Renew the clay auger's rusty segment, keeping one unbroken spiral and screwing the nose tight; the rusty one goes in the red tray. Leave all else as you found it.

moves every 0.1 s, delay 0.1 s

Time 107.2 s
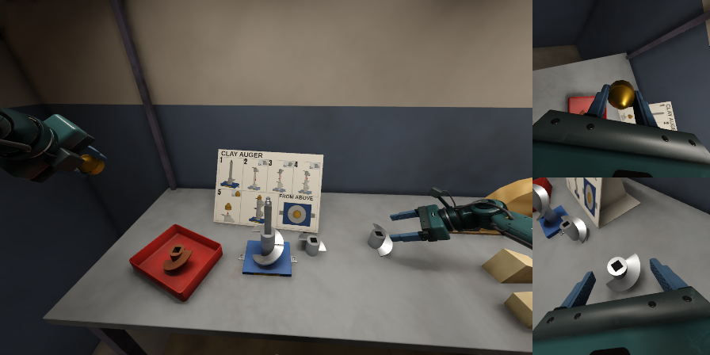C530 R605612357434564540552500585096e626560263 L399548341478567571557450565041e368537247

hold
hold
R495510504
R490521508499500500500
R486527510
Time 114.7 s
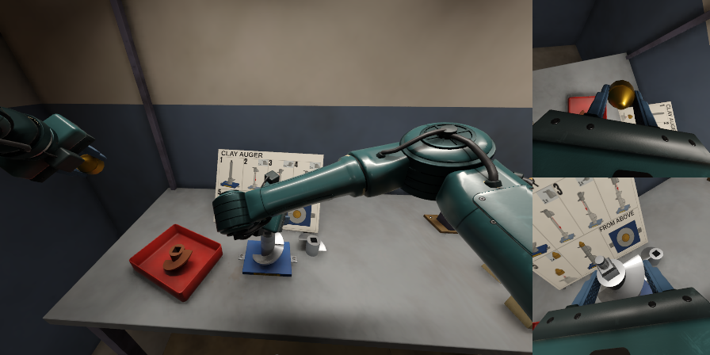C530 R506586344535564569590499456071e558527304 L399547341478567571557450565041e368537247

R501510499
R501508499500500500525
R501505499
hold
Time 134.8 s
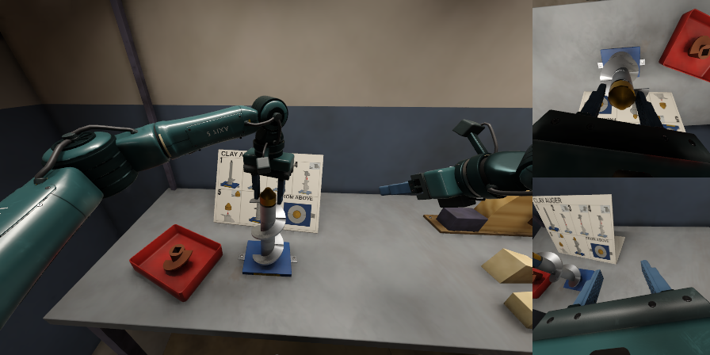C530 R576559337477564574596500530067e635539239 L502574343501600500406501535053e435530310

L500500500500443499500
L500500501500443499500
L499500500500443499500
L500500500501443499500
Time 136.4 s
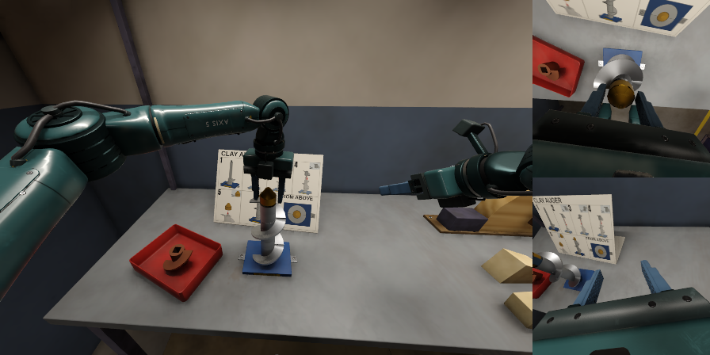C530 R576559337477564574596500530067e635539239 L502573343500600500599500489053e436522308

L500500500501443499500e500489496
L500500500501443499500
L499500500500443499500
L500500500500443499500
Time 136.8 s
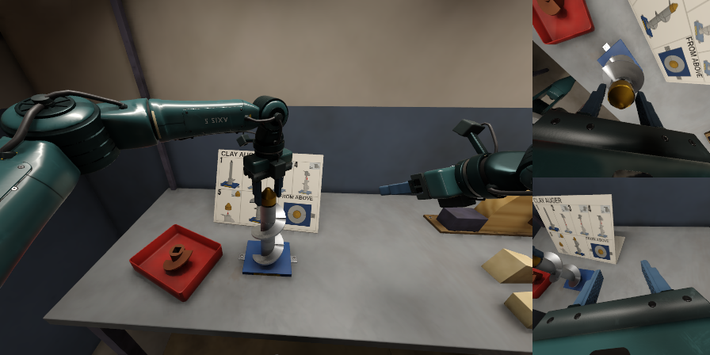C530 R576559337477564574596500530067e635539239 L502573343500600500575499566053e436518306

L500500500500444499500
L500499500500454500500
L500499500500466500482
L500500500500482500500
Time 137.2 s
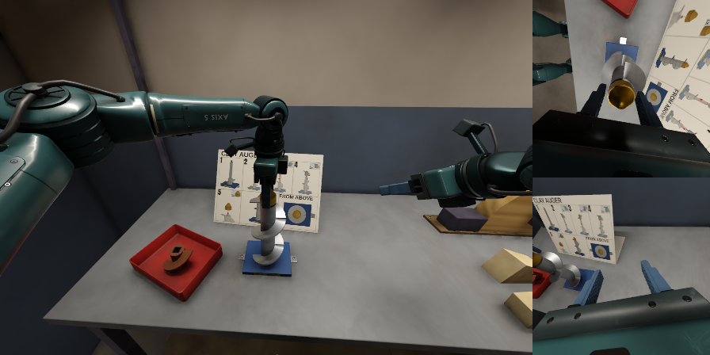C530 R576559337477564574596500530067e635539239 L502573343500600500509500600053e437515305

L500500500500493500500
hold
L500500500500503500500
L500500500500518500500
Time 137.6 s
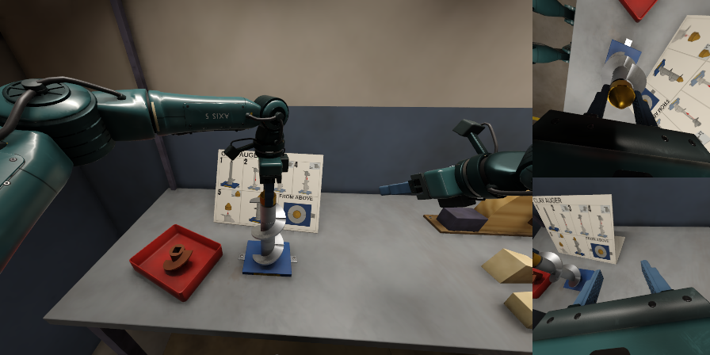C530 R576559337477564574596500530067e635539239 L502573343500600500492500600041e437514305

L500500500500536500493
L500500500500549500504
L500500500500555501500
L500500500500557501500
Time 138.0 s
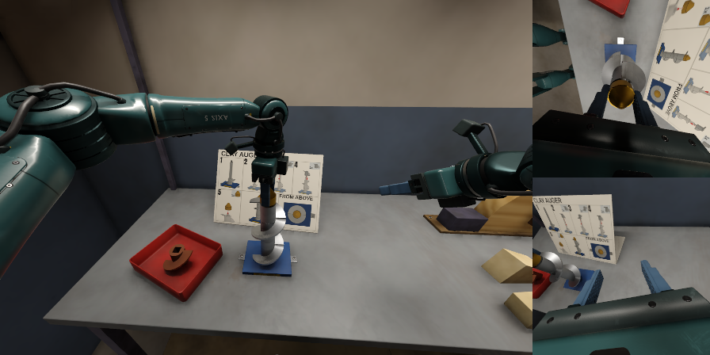C530 R576559337477564574596500530067e635539239 L502573343501600500535500594041e436516306

L500500500500557501500
L500500500499557501500
L500500500499558501500
L500500500500558501500
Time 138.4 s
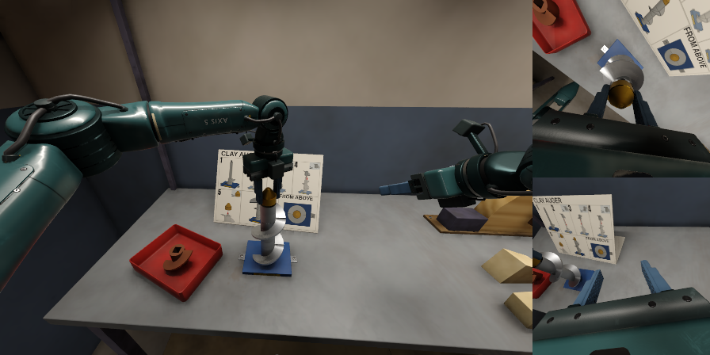C530 R576559337477564574596500530067e635539239 L502573343500600500592500538041e436520307

L500500500500557501500
L500500499500557501500
L500500499500558502500e501503501
L500501500500558502500
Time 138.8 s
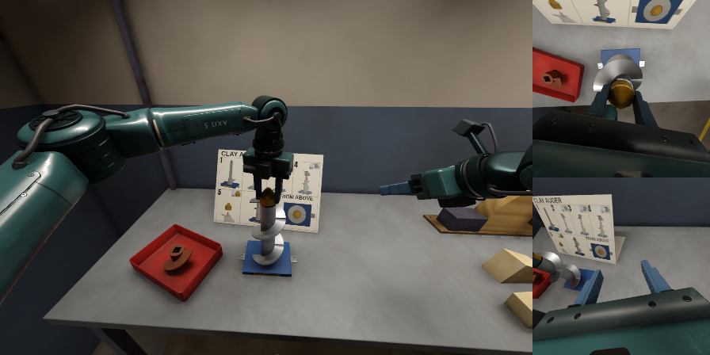C530 R576559337477564574596500530067e635539239 L502573343501600500591499458041e435523308

L500501500500557502500
L500501500501557501500
L500501500501558501500
L500501500501558501500
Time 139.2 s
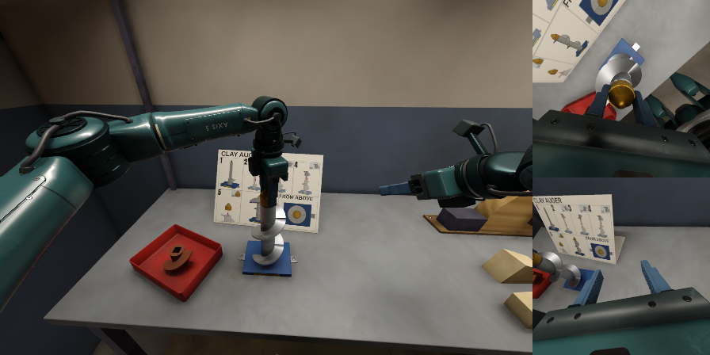C530 R576559337477564574596500530067e635539239 L502574343501600499531499405041e435526309

L500501500501558501500
L500501500501557501500
L500501500501557501500
L500501500501558501500
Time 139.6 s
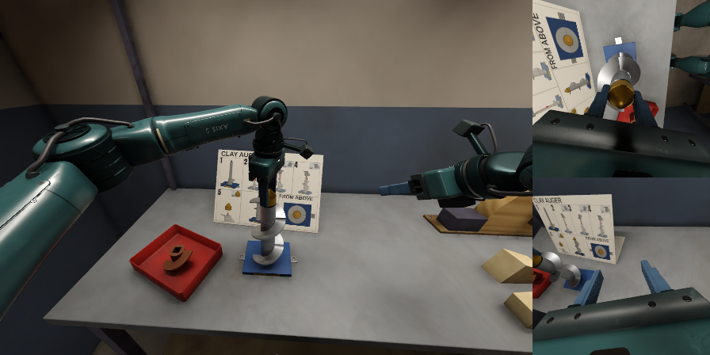C530 R576559337477564574596500530067e635539239 L502574343501600499450500413041e435528309

L500500500501558501500
L500500500500557501500
L500500500500557501500
L500501500500558501500
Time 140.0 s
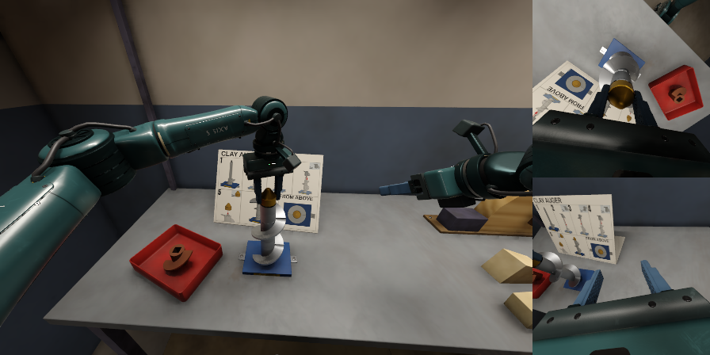C530 R576559337477564574596500530067e635539239 L502574343501600500403501478041e435530310

L500501500500556501500
L500500500500546502500
L500500500500534502500
L500500500500518501500
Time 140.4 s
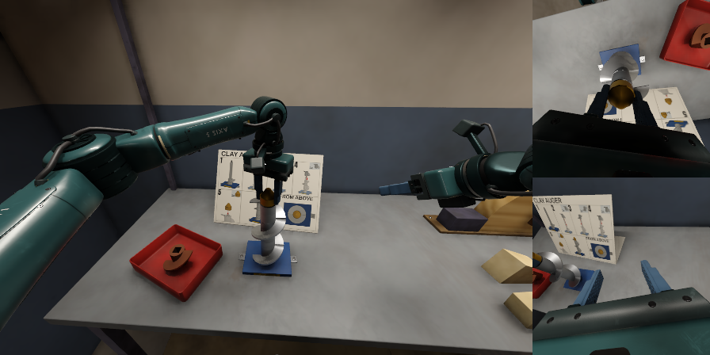C530 R576559337477564574596500530067e635539239 L502574343501600500414501551041e435532310

L500500500501507501500
hold
hold
L500500500501499501512
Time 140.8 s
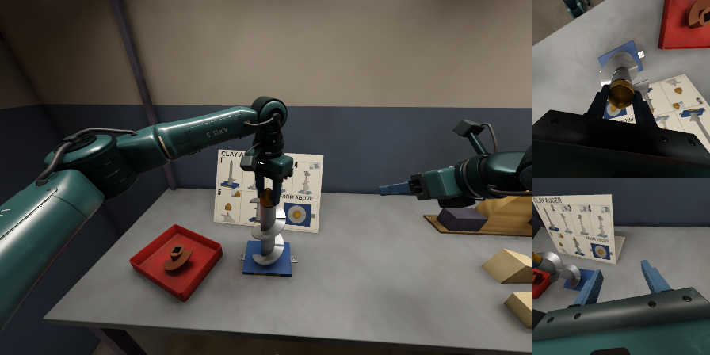C530 R576559337477564574596500530067e635539239 L502574343501600500424501565041e435532310

L500500500501496501500
L500500500500481501500e501496499
L500500500500464500500
L500500500501451499500
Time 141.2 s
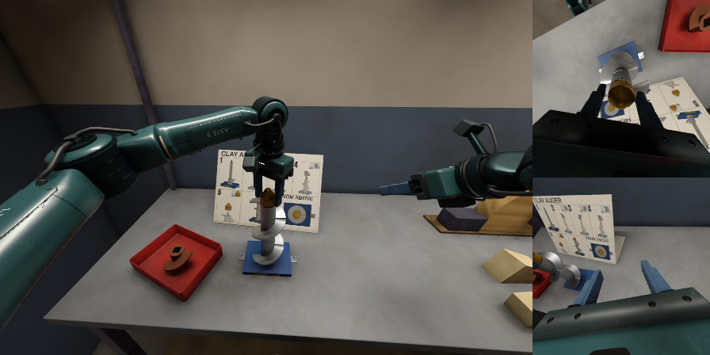C530 R576559337477564574596500530067e635539239 L502574343500600500417500556053e436531310

L500500500501446499500
L500500500500443499500
L500500500500443499500
L500500500500443499500e500494499
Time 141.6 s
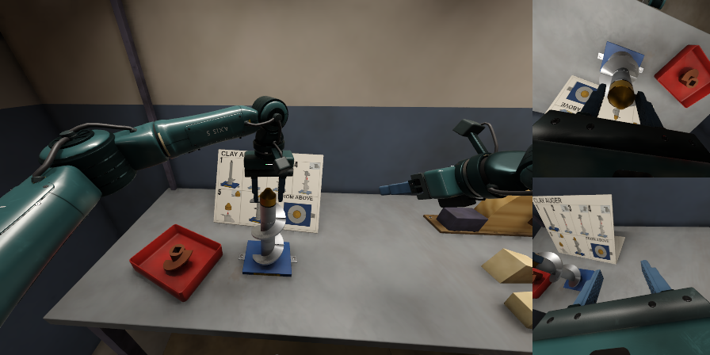C530 R576559337477564574596500530067e635539239 L502574343500600500400500496053e435530310

L500500500500443499500
L500500500500442499500
L500500500500442499500
L500500500500443499500
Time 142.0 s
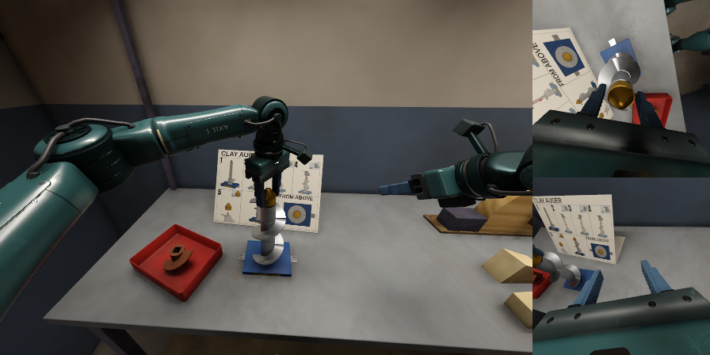C530 R576559337477564574596500530067e635539239 L502574343500600500444500417053e435528309

L500500500500443499500
L500500500500443500500e499492497
L500500500500443500500
L500500500501443499500
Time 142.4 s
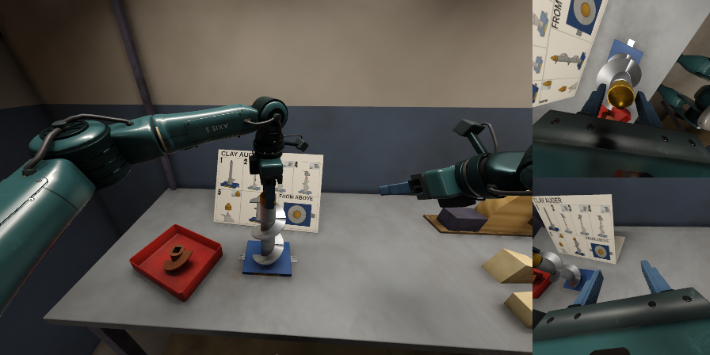C530 R576559337477564574596500530067e635539239 L502574343500600500523500403053e435526309

L500500500501443499500
L499499500500442499500
L500500500500442499500
L500500500500443499500
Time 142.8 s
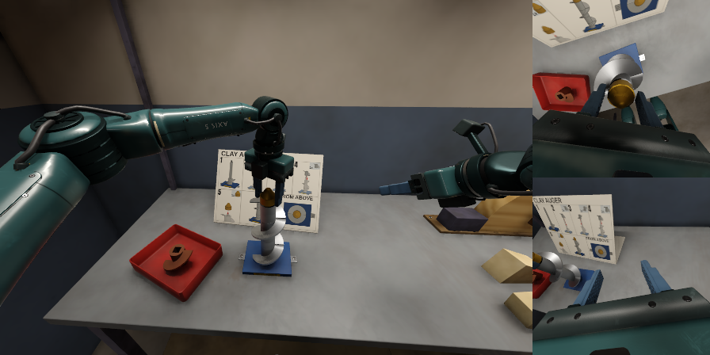C530 R576559337477564574596500530067e635539239 L502574343500600500587500451053e435523308

L500500500500443500500
L500500500500443500500e503490497
L500500500500443499500
L500500500501443499500
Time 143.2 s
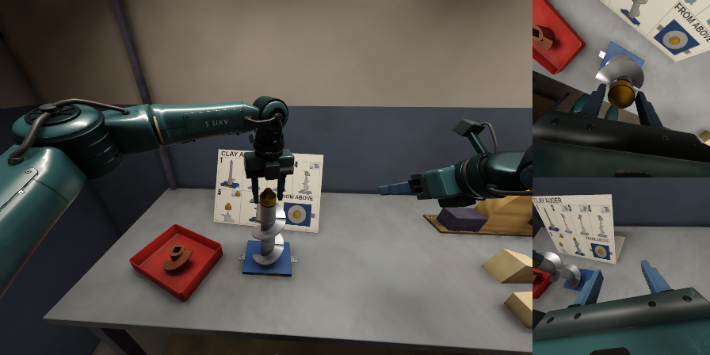C530 R576559337477564574596500530067e635539239 L502574343500600500595500530053e436520307

L500500500500443499500
L500500500500443499500
L500500500500444499500
L500500500500454500500
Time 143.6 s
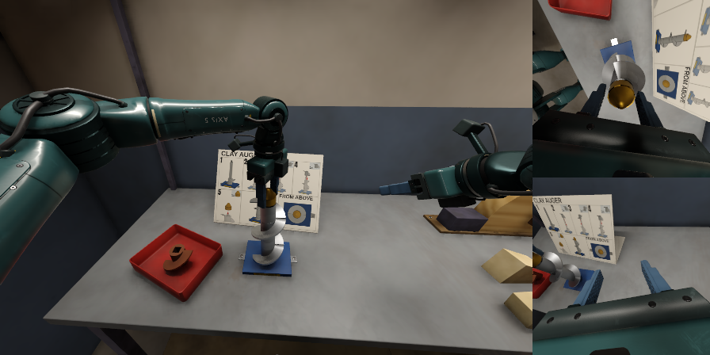C530 R576559337477564574596500530067e635539239 L502574343501600500543500590053e436517306

L500499500500467500481
L500500500500482500500
L500500500500493500500
hold
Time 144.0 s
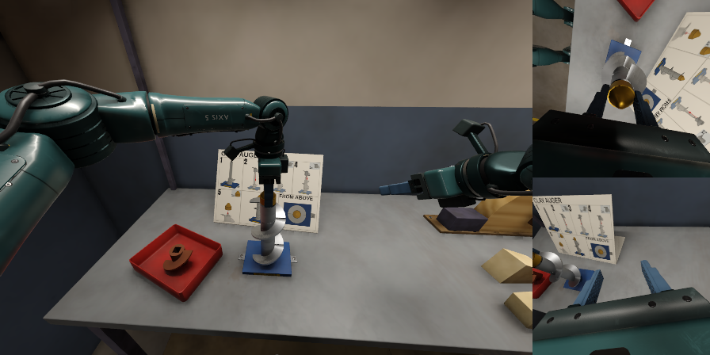C530 R576559337477564574596500530067e635539239 L502574343500600500493500600041e437515305

L500500500500503500500
L500500500500518500500
L500500500500536500504
L500500500500549500500
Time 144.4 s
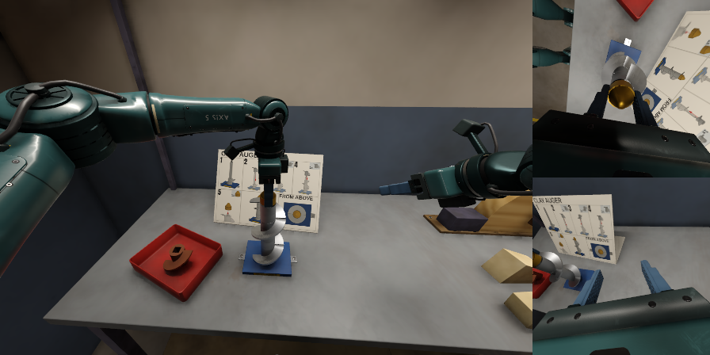C530 R576559337477564574596500530067e635539239 L502574343500600500502500600041e437515305

L500500500500554501500
L500500500500557501500
L500500499500558501500
L500500499500557501500
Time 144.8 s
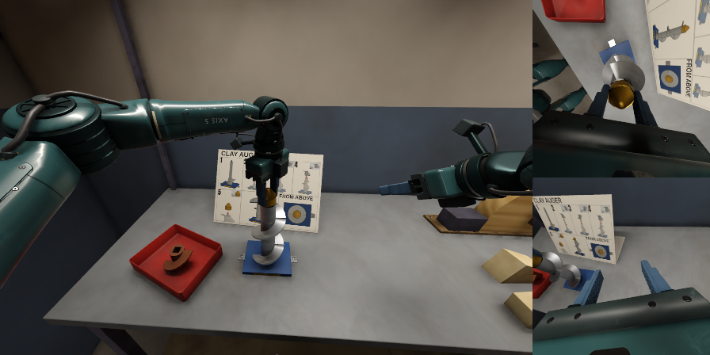C530 R576559337477564574596500530067e635539239 L502574343500600500569500572041e436519307

L500500499500557501500
L500500499499558501500e500504501
L500500499499558501500
L500500499500557502500
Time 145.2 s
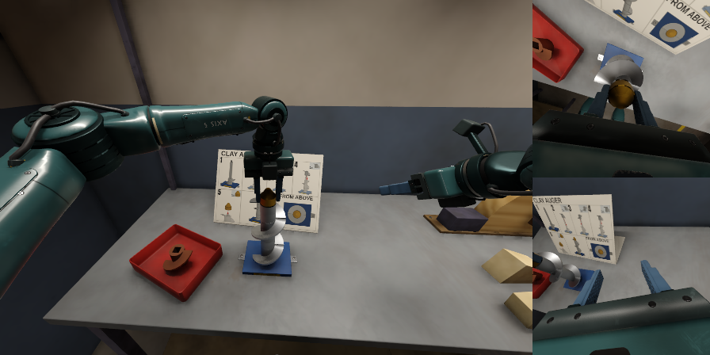C530 R576559337477564574596500530067e635539239 L502574343501600500600499498041e435522307

L500500499500557502500
L500500499500558502500
L500500499500558502500
L500500499500558502500
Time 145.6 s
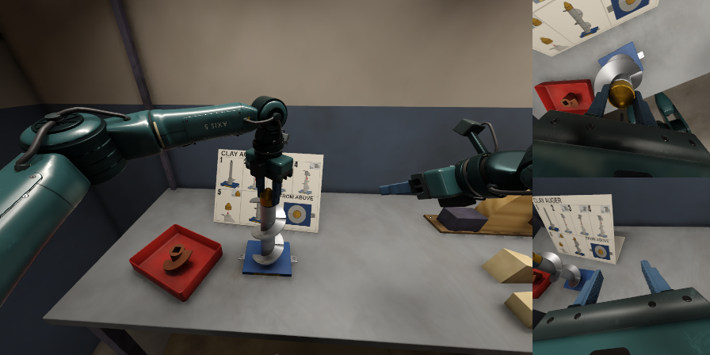C530 R576559337477564574596500530067e635539239 L502574343501600500574499432041e435524308

L500500499501557502500
L500500500501557501500
L500500500501558501500
L500500500501558501500
